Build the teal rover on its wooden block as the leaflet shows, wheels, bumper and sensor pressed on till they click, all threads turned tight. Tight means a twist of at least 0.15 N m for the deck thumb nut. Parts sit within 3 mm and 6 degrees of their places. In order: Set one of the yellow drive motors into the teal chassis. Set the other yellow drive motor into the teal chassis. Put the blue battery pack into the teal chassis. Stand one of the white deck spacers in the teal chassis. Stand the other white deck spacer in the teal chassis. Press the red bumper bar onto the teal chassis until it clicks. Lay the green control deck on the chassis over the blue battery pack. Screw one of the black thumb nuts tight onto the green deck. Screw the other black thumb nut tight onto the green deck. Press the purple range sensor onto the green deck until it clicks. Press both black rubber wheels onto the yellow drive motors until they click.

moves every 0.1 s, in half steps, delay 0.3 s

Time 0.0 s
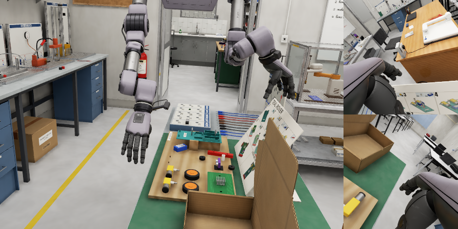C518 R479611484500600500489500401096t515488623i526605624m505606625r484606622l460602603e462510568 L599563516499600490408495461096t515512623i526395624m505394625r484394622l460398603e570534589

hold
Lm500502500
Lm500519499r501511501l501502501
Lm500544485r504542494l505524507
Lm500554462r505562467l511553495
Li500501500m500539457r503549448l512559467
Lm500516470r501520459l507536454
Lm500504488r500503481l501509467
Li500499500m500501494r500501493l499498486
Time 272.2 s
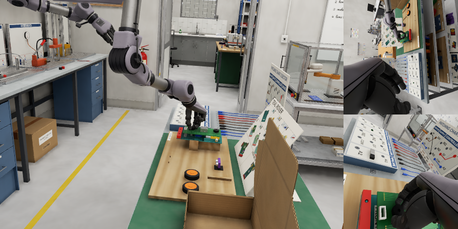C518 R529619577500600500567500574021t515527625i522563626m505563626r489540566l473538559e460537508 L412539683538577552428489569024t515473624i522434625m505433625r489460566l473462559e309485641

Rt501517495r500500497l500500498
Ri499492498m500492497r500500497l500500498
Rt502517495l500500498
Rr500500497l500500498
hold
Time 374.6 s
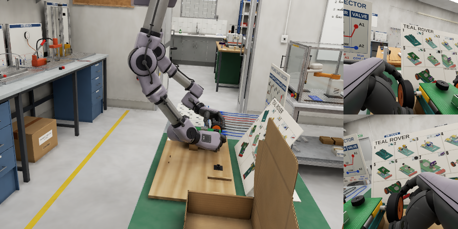C518 R553628550538563568593476470031t515517624i524581625m505545563r488543556l472540551e474537505 L559627595516565426404526502032t515485624i524420625m505455563r488457556l472460551e479541627

R503504500496494501500
R504502502
R502502506497498500500 L499500496
R503500510 L498500491
R502500513 L498500487
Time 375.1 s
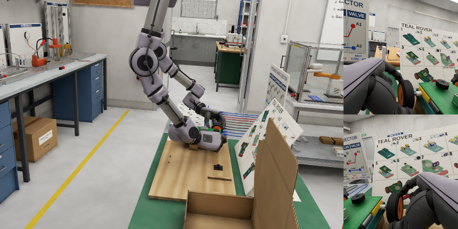C518 R553629550535566567594474476031t515517624i524581625m505545563r488543556l472540551e476537505 L560628595514566426404526505032t515485624i524420625m505455563r488457556l472460551e481541627

R502500516 L498500484
R501500512 L499500488
hold
hold
hold
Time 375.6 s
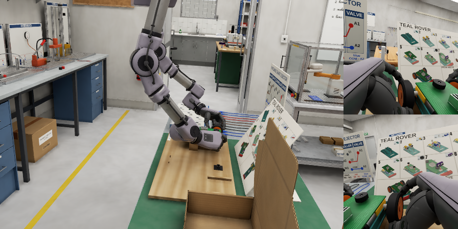C518 R554629553535566566594474476031t515517624i524581625m505545563r488543556l472540551e476537507 L560628592514566426404526505032t515485624i524420625m505455563r488457556l472460551e480541625

R500500507 L500500493
R501502512 L499500486
R502502513 L498502484
R505502516 L497502480
R506504521 L498504477
R508504524t506542483i495449481 L497504472t506455484i496549481
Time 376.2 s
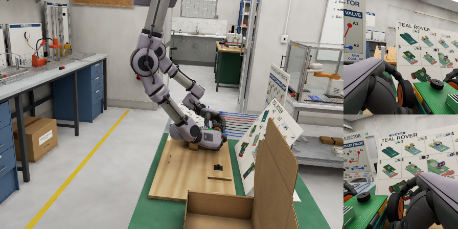C518 R554629554535566566594474476030t514518624i524582625m505545563r488543556l472540551e476537508 L560628591515566427404526505032t514484624i524420625m505455563r488457556l472460551e480541624

R508504524 L497506472
R506502518 L497506472
R503496508t512536486
Rt514534487i497459484 L496506478
R500492497t514532489i497461486 L498504484
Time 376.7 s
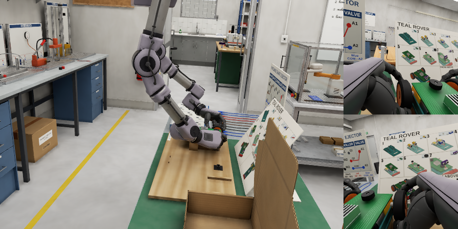C518 R555631557535566566594475476020t506525622i523575624m505545563r488543556l472540551e478538510 L560628590515566427404526504032t512483624i524419624m505455563r488457556l472460551e480541623

R498492491t514530490i497463487 L498502491
R496490485t514529491i497465488 L499502498
R496490481t513528491i497467489 L499502506
R493492480t511528492i497471491 L499500508
R494494482t509527492i498473492 L500500510
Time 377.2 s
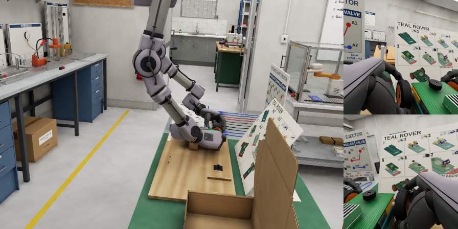C518 R555630556535566566594475476021t508523623i523573624m505545562r488543556l472540551e478538509 L560628589514566426403526504032t511483624i524419624m505455563r488457556l472460551e480541623

R494494485500500500500t507527493i498474493
Rt505529492
Rt505532490i498471491
hold
Rt506534489i498469490 Lt506456484
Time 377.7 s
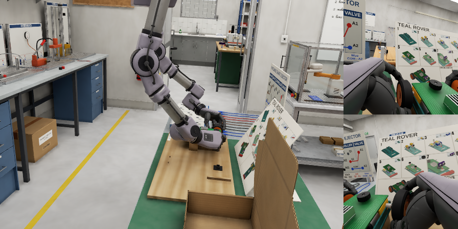C518 R554629553535566566594474476023t514521623i523573624m505545563r488543556l472540551e476537507 L559627590515566426404526504032t512484624i524419625m505455563r488457556l472460551e480541624

hold
R501500502t506534489
R502500503
hold
hold
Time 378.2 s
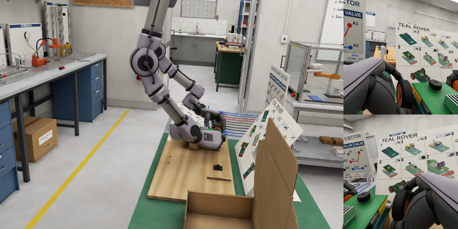C518 R554629553535566566594474476023t512521623i523572624m505545563r488543556l472540551e476537507 L559628590515566426404526504032t512484624i524419625m505455563r488457556l472460551e480541624

Rt507533490
hold
R500500500 L501500504
R499500498t506532490i497471490 L500500507
R499500496 L502500509
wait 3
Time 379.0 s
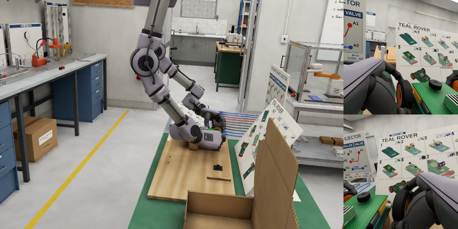C518 R554629553535566566594474476023t511521623i523572624m505545563r488543556l472540551e476537507 L559627591515566426404526504032t512484624i524419625m505455563r488457556l472460551e479541624

R502500503499498498500 L500500503
R502502503498496497500 L500500500
R504502502496494495500
R503504500498494497500
R506504501498494497500
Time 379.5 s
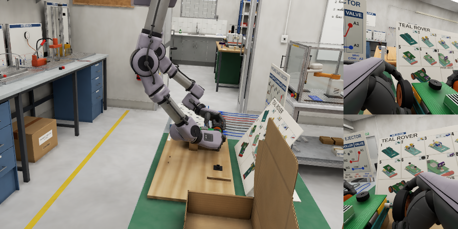C518 R554629553535566566594473478023t510521623i523572624m505545563r488543556l472540551e477537507 L559627591515566426404526504032t512484624i524419625m505455563r488457556l472460551e479541624

R504502502498494497500
R503502500496494495500
R503504500496494495500
R506504501498494497500
R504502502498496497500
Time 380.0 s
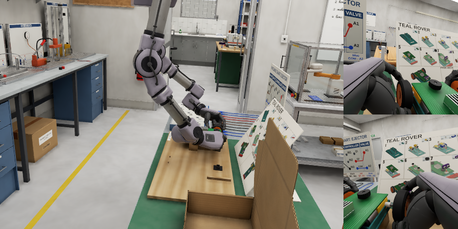C518 R555630553534567566594469484023t510521623i523572624m505545563r488543556l472540551e479538507 L559627591515566426404526504032t512483624i524419625m505455563r488457556l472460551e479541624

R503502500498496497500
R501504502498494497500
R506502501498494494500
R504502502498494494500
hold
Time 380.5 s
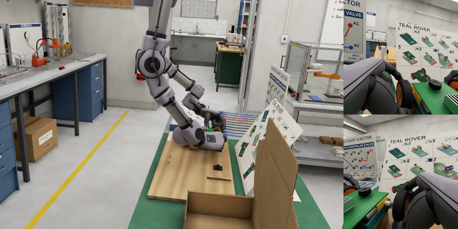C518 R556631553533567566593466489023t510521623i523572624m505545563r488543556l472540551e482539506 L559627591515566426404526504032t512484624i524419625m505455563r488457556l472460551e479541624

Lt505456484
R500500500
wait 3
R502500503
R502500506500500503500
R503500510
R501500512
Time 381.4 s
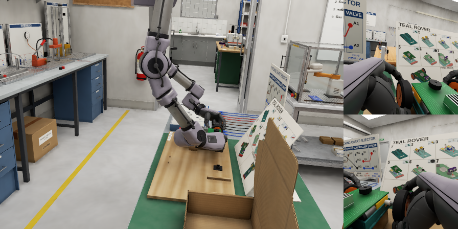C518 R556631553533567567593463492023t510521623i523572624m505545563r488543556l472540551e484539506 L559627591515566426403526504032t511483624i524419625m505455563r488457556l472460551e479541624

R502500516
R500500517
R501500512
R501500504
hold
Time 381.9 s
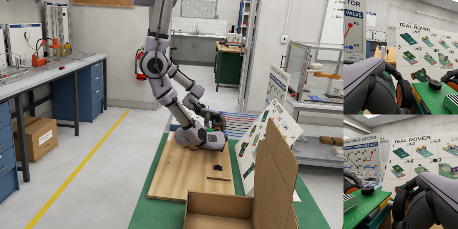C518 R557631556532568566593464492023t510521623i523572624m505545563r488543556l472540551e484539508 L559627591515566426403526504032t511483624i524419625m505455563r488457556l472460551e479541624

hold
Rt503517497i499485497
Rt500501500i500499500
Rt500499500i500500501
Ri500499500
Rt501500500i500499500
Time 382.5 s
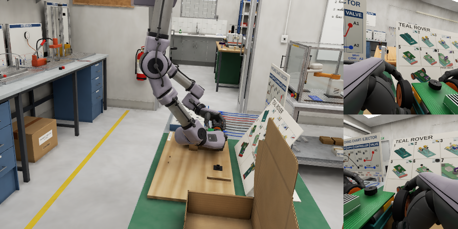C518 R557631557532568566593464492025t510520623i523573624m505545563r488543556l472540551e484539509 L559627591515566426403526504032t511483624i524419625m505455563r488457556l472460551e479541624

hold
Rt501496500i500503500m500500501
Rt503490500i501509500m500501504r500498504l500499504
Rt504487500i501515500m500499508r500499505l501497505
Rt503489501i501513501m500498511r500499505l501498506
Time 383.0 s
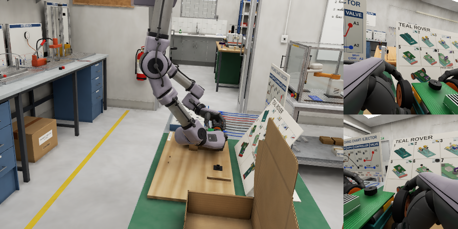C518 R557631557532568566593464492028t510517623i523576625m505545563r488543556l472540551e484539509 L559627591515566426403526504032t511483624i524419625m505455563r488457556l472460551e479541624

Rt502494501i501506501m500499509r500499505l500499504
Ri500499500m500500507r500499504l500500503
R500498500502502499500t501500500m500501505r500499504
R499494496503504498500l500500501
R497492492502506496500m500500502
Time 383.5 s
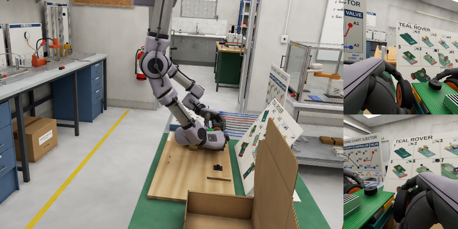C518 R557631557532568566593464492049t514503624i524590626m505543576r489541564l473538558e484539509 L559627591515566426403526504032t511483624i524419625m505455563r488457556l472460551e479541624

R496492488502508496500m500500498
R494492489505508496500m500499496
R494492489505506496500
R496492491505506496500m500500498
R496492488505508496500
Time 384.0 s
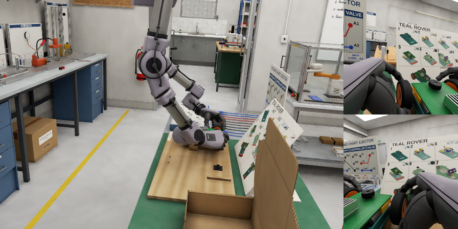C518 R556629555537565566591462486048t515504624i524589625m505544577r489540566l473538559e482539508 L559627591515566426403526504032t511483624i524419625m505455563r488457556l472460551e479541624

R497494492
hold
hold
R500500500
hold
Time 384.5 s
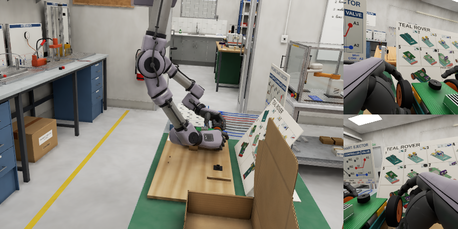C518 R556627553542562566590460481048t515504624i524589625m505544575r489540566l473538559e481539507 L559627591515566426403526504032t511483624i524419625m505455563r488457556l472460551e479541624

R500500500502500499500
hold
R501502502t500504500i500495500
Rt500507500i499492500
Rt500510500i499490500
Rt500511500i499490500
Rt500499500
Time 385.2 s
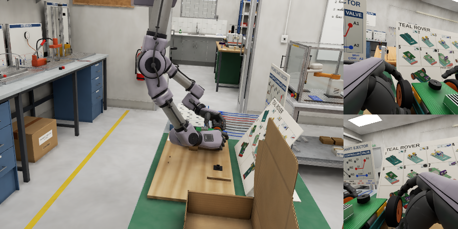C518 R556628553542561567590460480042t515507624i524584625m505544575r489540566l473538559e482539507 L559627591515566426403526504032t511483624i524419625m505455563r488457556l472460551e479541624

Rt501515499i499484498m500500498r500500499l500500499
R500500500t503534493i497468491m500500497r500500497l500500498
Rt505549484i496457482m500500497l500500497
Rt506547485m500500497r500500497
Rt508549483i496454480m500500497r500500497l500500498
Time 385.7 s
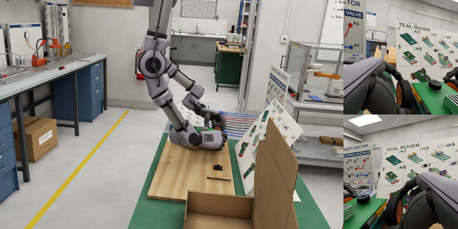C518 R556628553542561567590460480034t514512624i523578626m505544573r489540565l473538558e482539507 L559627591515566426403526504032t511483624i524419625m505455563r488457556l472460551e479541624

Rt509548483m500500497l500500498
Rm500500497r500500497l500500498
hold
Rt510546483i496452479m500500497r500501497l500501498 Lt502477495i498527495
Lt500499500i500501500
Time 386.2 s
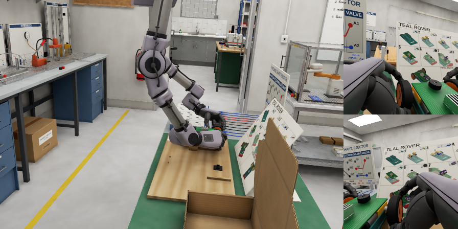C518 R555628553542561567590460480032t511515624i523579625m505544568r489540560l473538555e482539507 L559627591515566426403526504031t511483624i524419625m505455563r488457556l472460551e479541624

Rm500500497r500501498l500501498 Lt500501500i500499500
hold
Li500500499
Rt509545484m500501499r500501499l500501499 Lt500500499i500499500
Lt500504499i500496500m500500501r500500501
